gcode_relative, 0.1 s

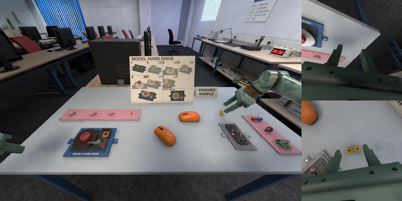R 528 -548 53, 30 31 -90, 73 -68 1, 58. L 478 361 123, 40 14 -91, 1 99 15, 48. Base. Camera 223 -22 429, 77 -20 -61, -26 -97 0

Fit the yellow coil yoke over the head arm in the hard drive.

T1 G91 G1 X1.0 Y0.5 Z-9.5
